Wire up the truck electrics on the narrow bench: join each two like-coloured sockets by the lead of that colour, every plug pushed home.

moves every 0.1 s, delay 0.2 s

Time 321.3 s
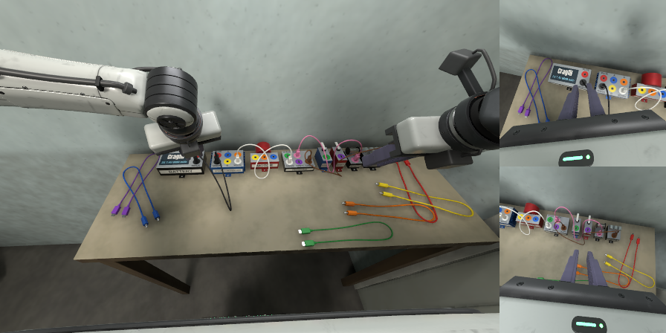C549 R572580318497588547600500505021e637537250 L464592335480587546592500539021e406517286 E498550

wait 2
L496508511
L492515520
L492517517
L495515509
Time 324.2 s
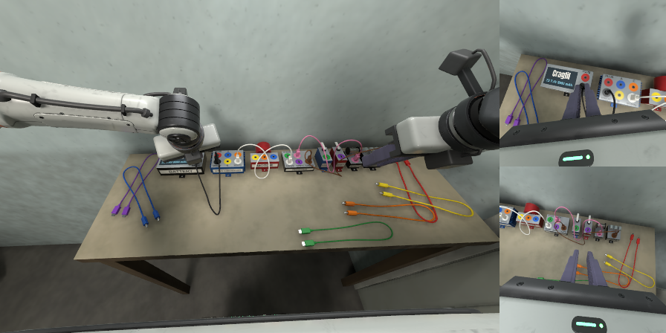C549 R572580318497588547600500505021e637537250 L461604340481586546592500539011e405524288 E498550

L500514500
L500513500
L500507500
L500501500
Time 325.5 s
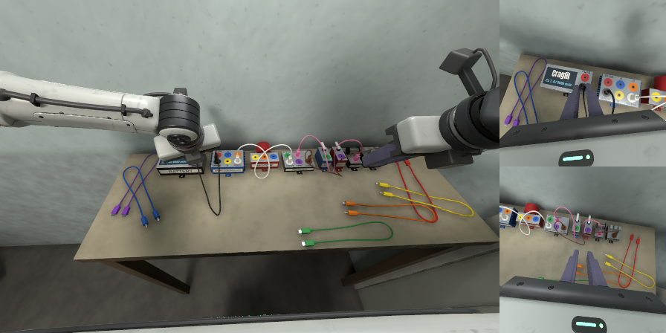C549 R572580318497588547600500505021e637537250 L461604340481586547592500538021e406524288 E498550

hold
R499501499499501500500 L500498499
R495503494494506500500 L501492496
R491505489488511500500e488497531 L503483493e500497499
R488508486484516501500e484496537 L504471488499502500500e497483494
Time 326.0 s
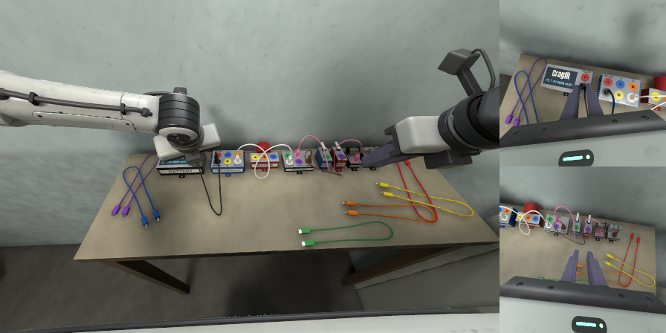C549 R572580318498589545600500503021e637537251 L461603340481587546592500538017e405524288 E498550

R487510483481519502500 L502463484499505500500e491475488
R486510481480519504500 L486465478499508500500
R485509482481519505500 L466474473499510500500
R485509482481519506500 L453484471499511499500
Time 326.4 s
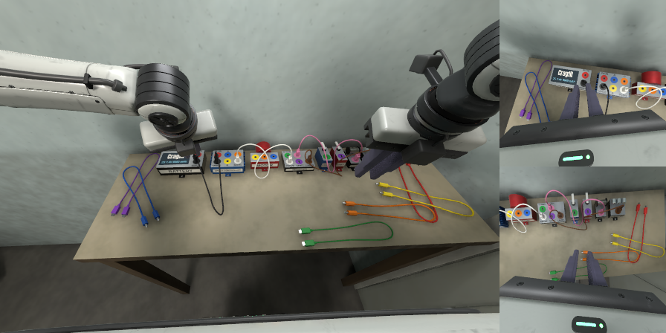C549 R566584311504598521598500478021e631536265 L462589334484587547594500533017e403517285 E498550

R485509482482519508500 L449490470498511499504
R486510483483520510500 L450493471498511500500
R487510483484520511500 L452494472498511501500e459520432
R487510483484519512500 L460495477498509501500
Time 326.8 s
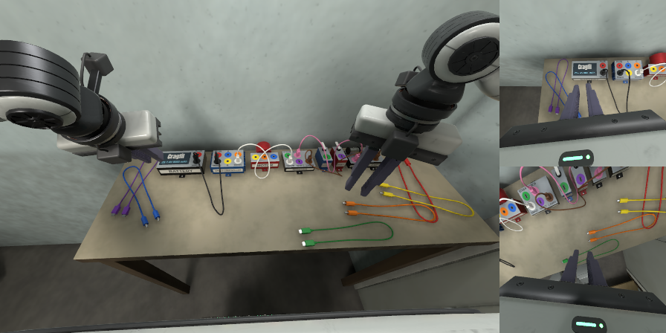C549 R560588303496600492587500451021e626538272 L442582321493588548599499517017e381518263 E498550

R486510483485519513500 L471496483499506501500
R487510483486519514500 L484499491499503501500
R488509483488519515500
R487510483489519517500
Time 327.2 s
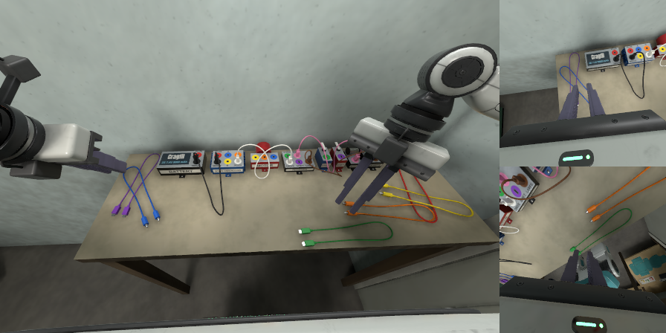C549 R554593295472592474568500427021e629542267 L427580312498588547600500505021e368527238 E498550

R487510483490520517500
R487511484491520518500
R487512484492519519500
R488514486494519519500
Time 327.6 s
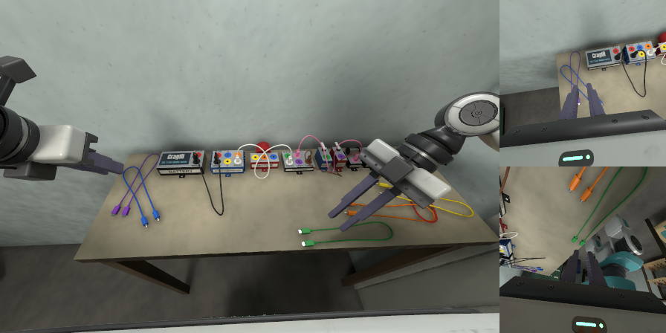C549 R548597288442577472544500410021e636544253 L426581312498589546600500505021e367528236 E498550

R489515488496518518500
R492516493497514514500
R494516497499510509500
R497510499500505504500
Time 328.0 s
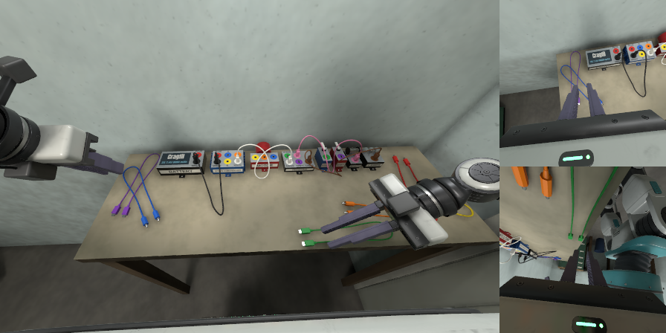C549 R543603282418555485517500402021e640540236 L426581312498589546600500505021e367528237 E498550

R499503499500501501500
hold
hold
hold
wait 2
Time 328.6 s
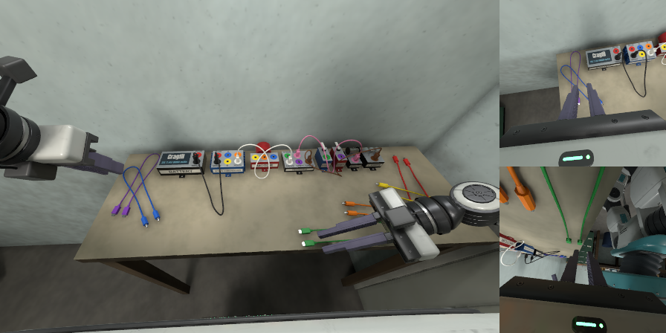C549 R542607281414550491511500401021e641539234 L426581312498589546600500505021e367528237 E498550

L499500500
hold
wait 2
R498501502500500503500
R496502504499500505500
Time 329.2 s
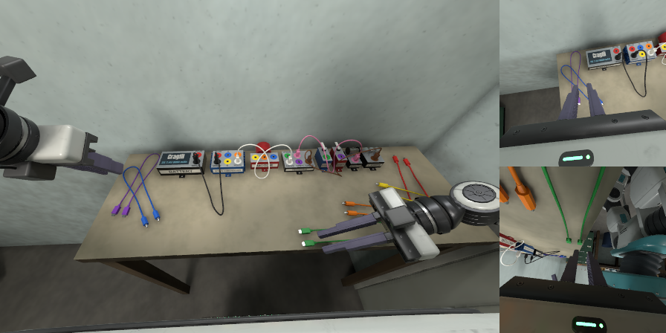C549 R542607281414550491511500401021e641539234 L426581312498589546600500505021e367528236 E498550

R496503505499500506500
R496502504499501505500
R498501502500501503500
hold
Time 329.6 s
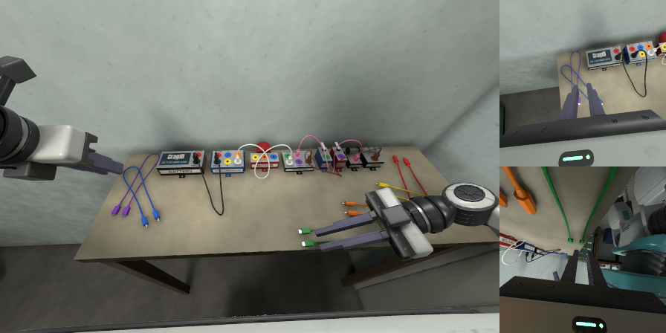C549 R541607283411545490511500401021e640542236 L426581312498589546600500505021e367528236 E498550

hold
R497506500
R494511500
R494513500499501500500
